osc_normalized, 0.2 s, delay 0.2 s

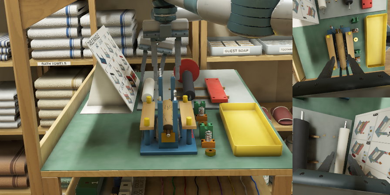R 794 -367 74, 20 1 -98, 98 5 20, 56. L 707 13 191, 0 0 -100, -100 -7 0, 52. Base. Camera 639 1187 504, 11 -95 -31, -99 -10 -4

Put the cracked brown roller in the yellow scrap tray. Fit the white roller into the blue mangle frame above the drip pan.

[0.005, -0.001, -0.039, 0.000, 0.000, 0.000, 0.12, -0.003, 0.002, -0.196, 0.000, 0.000, 0.000, 0.18, 0.000, 0.000, 0.000]
